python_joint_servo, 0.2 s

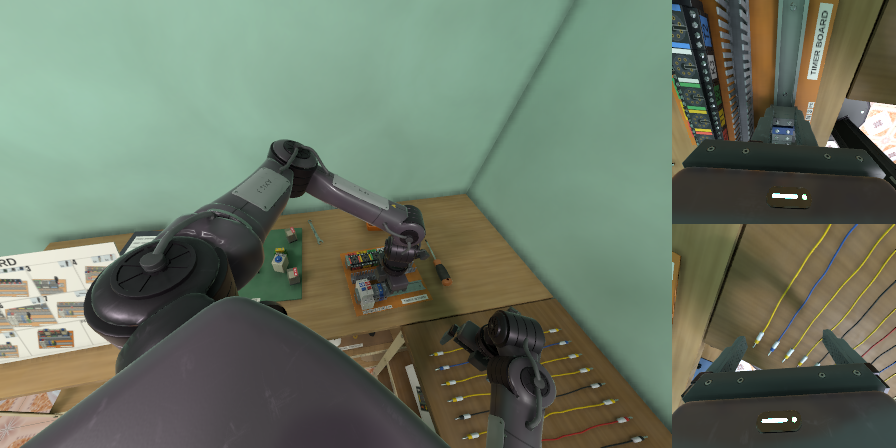R joints 0 -3 -15 102 -11 -103 26, 430 -103 60, 0 0 -100, 0 -100 0, 110. L joints 80 35 -110 92 -65 -9 -68, 456 160 52, 0 0 -100, -57 -82 0, 29. Torso joints 805. Base. Head 43 48. Camera 107 53 715, 49 46 -74, 68 -73 0
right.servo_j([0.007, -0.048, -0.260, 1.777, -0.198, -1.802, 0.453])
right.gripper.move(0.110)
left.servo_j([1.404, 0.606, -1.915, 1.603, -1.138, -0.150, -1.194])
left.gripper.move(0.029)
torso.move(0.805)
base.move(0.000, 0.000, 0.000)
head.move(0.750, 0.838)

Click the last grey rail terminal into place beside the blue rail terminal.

right.servo_j([0.011, -0.050, -0.259, 1.779, -0.198, -1.808, 0.452])
left.servo_j([1.397, 0.609, -1.920, 1.603, -1.127, -0.155, -1.197])
left.gripper.move(0.000)
torso.move(0.804)
